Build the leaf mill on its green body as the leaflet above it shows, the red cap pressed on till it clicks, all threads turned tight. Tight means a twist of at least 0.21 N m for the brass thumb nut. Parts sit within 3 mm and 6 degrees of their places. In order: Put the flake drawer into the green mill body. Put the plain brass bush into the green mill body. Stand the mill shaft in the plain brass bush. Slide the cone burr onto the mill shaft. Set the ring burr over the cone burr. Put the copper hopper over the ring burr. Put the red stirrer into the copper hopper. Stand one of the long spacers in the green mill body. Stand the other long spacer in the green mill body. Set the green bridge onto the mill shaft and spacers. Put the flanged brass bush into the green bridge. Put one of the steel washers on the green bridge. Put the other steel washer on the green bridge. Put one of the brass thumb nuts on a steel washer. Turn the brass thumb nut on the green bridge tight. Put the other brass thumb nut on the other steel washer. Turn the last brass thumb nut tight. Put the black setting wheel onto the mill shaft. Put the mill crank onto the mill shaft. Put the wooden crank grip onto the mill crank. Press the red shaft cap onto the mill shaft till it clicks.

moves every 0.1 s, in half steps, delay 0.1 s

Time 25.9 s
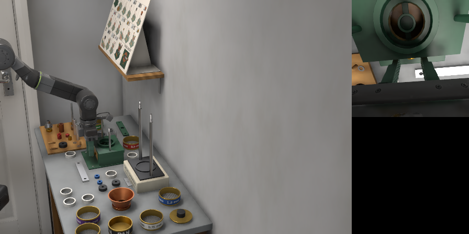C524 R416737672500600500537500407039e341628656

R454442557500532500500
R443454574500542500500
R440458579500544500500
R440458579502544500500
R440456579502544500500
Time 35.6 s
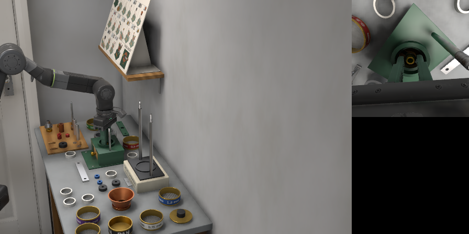C524 R432728678500600500462500407024e349633659

R500432500
R496412500
R494400503
R486402516500494498500
R470416535500486496500
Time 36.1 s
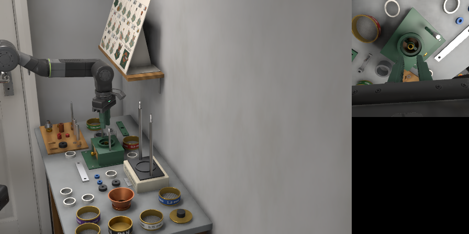C524 R431705680501600500464500407024e342629657

R453440553498480496500
R443470568497474494500
R436494577497470492500
R434506579499470492500
R434510579499470492500
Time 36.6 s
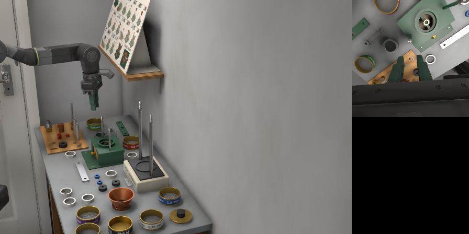C524 R416698699507600499488500401024e329624660

R434510579499468492500
R434510581501468492500
R434510579503470492500
R434512579503470494500
R434510581503470494500
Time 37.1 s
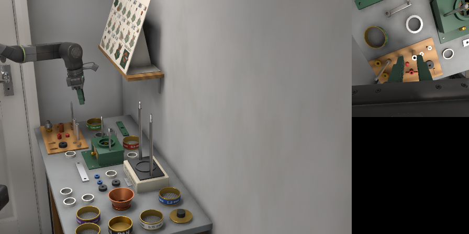C524 R398701721515599502517500402024e319622663

R436508577503472494500
R439508571501474494500
R455510555501478494500
R475516531502488498500
R489512509502496500500
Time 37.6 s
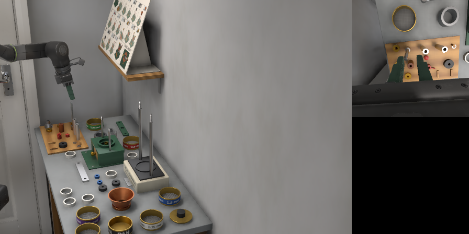C524 R385705738519598507538499407024e315622667

R496506500502498500500
R498500498
hold
hold
R496508502500500500497
R497518506500500500497
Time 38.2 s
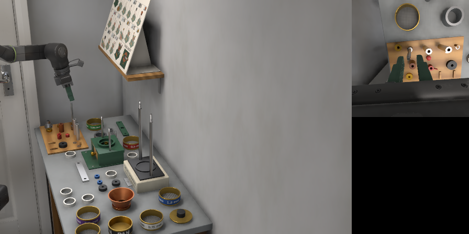C524 R384706738519598508539500408024e315622668

R496534504
R498546500
R498550498
R500548498
R500546498
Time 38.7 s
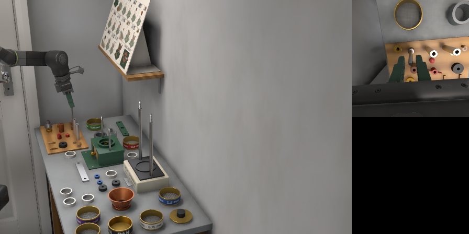C524 R384717739519598508539500408021e317624672

R498542498
R498528498
R498516498
R500508498
hold
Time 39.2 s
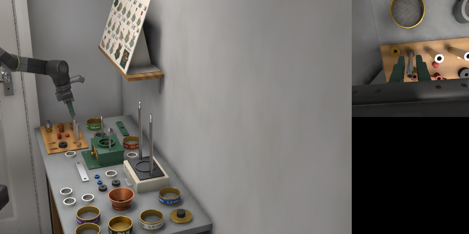C524 R384726739519598508539500408021e318625674

hold
hold
R498498498500500500479
hold
hold
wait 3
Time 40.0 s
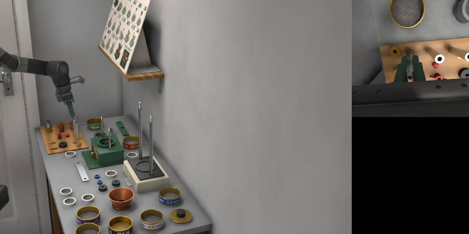C524 R384726739519598508539500408009e318625674

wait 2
R498486498
R498470498
R500444498
R500422496
R502408482
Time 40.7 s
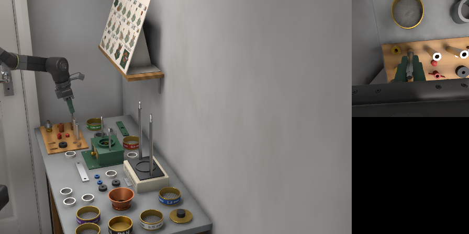C524 R384717739519598508539500408009e316623670

R506408463
R512430438
R517456416
R522480403
R528494401
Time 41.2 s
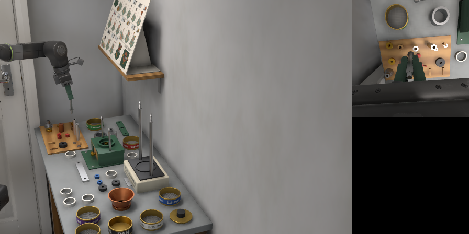C524 R388699724519598508539500408009e311618656

R536502406
R547504411
R560504417
R571502426
R578502436
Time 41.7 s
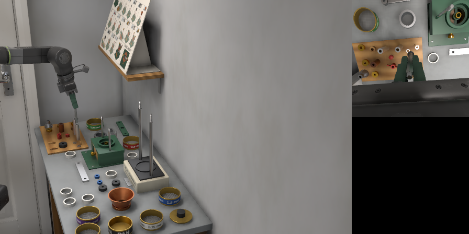C524 R399700701519598508539500408009e312617650

R582502439
R585502443
R585502449
R582502453
R570502458
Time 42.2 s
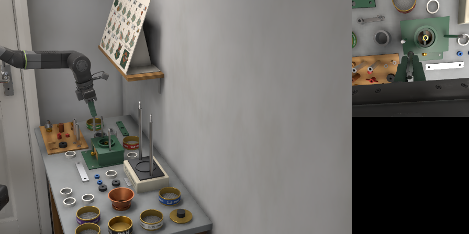C524 R424701683518598508539500408009e329622652

R543510473
R517516488
R502510496
hold
hold
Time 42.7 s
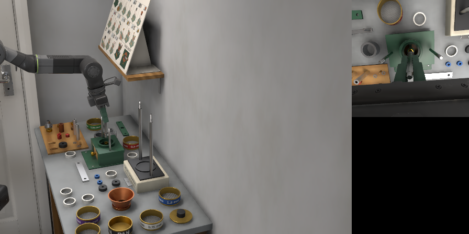C524 R433704678519598508539500408009e334624652

R498498500
R498500500
R498510500
R498518500
R498524500
R498522500
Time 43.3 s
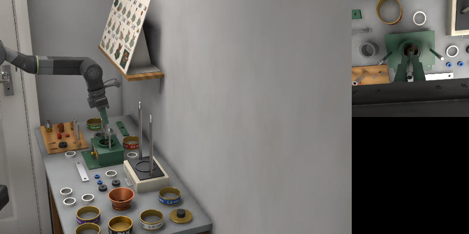C524 R433707678519598508539500408009e335624653

R498516500
R498510500
hold
R498500498
hold
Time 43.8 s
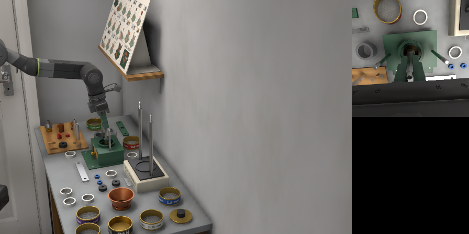C524 R433711678519598508539500408009e336625653

hold
R498506500
R498514500
R498514500
R498510500
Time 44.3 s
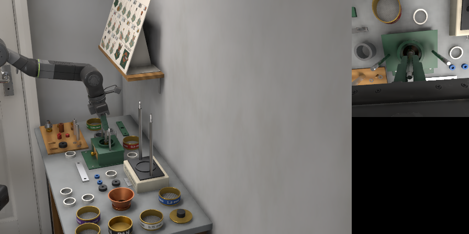C524 R433713678519598508539500408009e337625653

hold
hold
hold
R498500498500500500525
hold
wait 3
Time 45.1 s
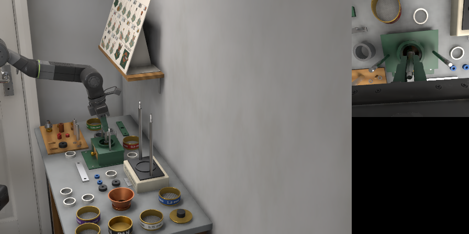C524 R433714678519598508539500408032e337625653

R498498500
R498492500
R498480500
R498466500
R498452500
